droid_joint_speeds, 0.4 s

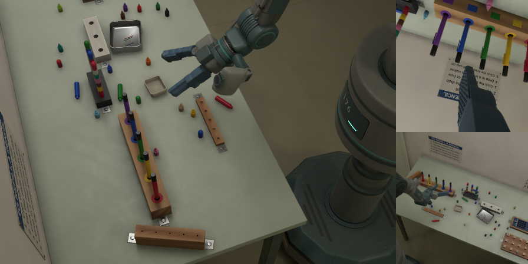R joints 14 32 130 -26 -40 9, 627 -80 217, 83 8 -56, -10 100 0, 90. Torso joints 235. Base. Camera 755 701 1217, -13 -54 -83, -97 24 -1

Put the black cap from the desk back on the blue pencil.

done
